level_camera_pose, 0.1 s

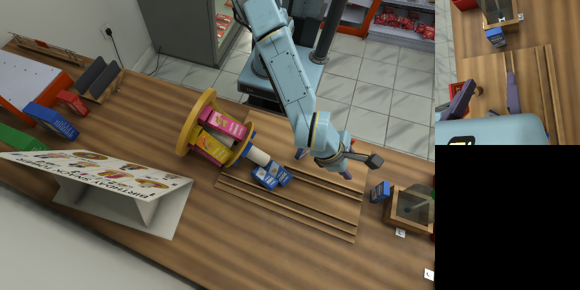R 289 620 243, 61 76 -24, -37 0 -93, 58. Base. Camera 1604, -6 87 48, 100 7 0
R572655311561576476463500407058 B500500500

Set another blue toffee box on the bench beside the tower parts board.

R583657306562576479468500405058
